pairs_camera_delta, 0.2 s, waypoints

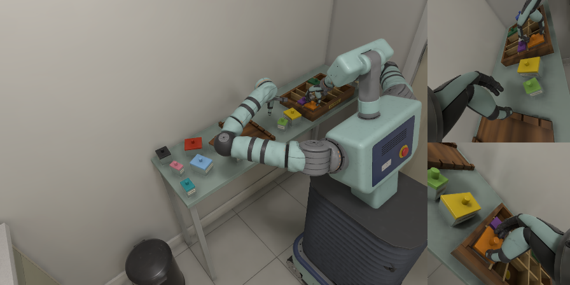R 493 -200 1447, 13 73 67, -60 -48 64, 35, tips 12 16 104, 20 64 105, 6 63 105. L 259 -150 1343, 13 72 68, -18 69 -70, 36, tips 13 -15 105, 20 -63 105, 6 -63 105. Base. Camera 978, -13 -72 -68

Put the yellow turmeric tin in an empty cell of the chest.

R: position x=-2 y=-9 z=-8 grip=+1 thumb thumb_x=+0 thumb_y=+0 thumb_z=+0 index index_x=+0 index_y=+1 index_z=+0 middle middle_x=+0 middle_y=+0 middle_z=+0 | L: position x=+0 y=+0 z=+0 thumb thumb_x=+0 thumb_y=+0 thumb_z=+0 index index_x=+0 index_y=+0 index_z=+0 middle middle_x=+0 middle_y=+0 middle_z=+0 | base forward=+0 left=+0 turn_left=+0.0
